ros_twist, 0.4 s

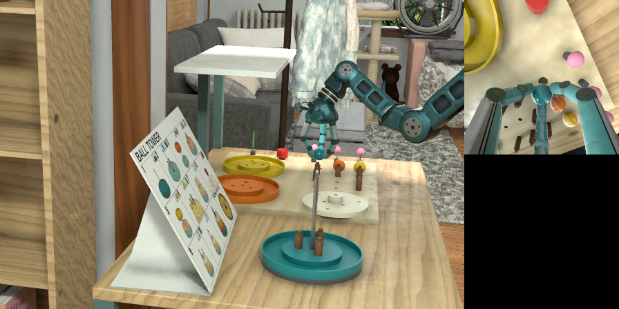R 545 -206 68, 0 0 -100, -90 -43 0, 31, tips 0 -23 153, 21 12 152, -20 12 152. Base. Camera 431 1729 585, 18 -95 -27, -98 -20 3

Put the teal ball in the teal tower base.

twist: {linear: {x: 0.029, y: 0.176, z: 0.053}, angular: {x: 0.03, y: 0.07, z: 0.38}}
gripper: {position: 0.016}
thumb: {thumb_x: 0.000, thumb_y: 0.000, thumb_z: 0.000}
index: {index_x: 0.000, index_y: 0.000, index_z: 0.000}
middle: {middle_x: 0.000, middle_y: 0.000, middle_z: 0.000}
cmd_vel: {linear: {x: 0.000, y: 0.000}, angular: {z: 0.000}}
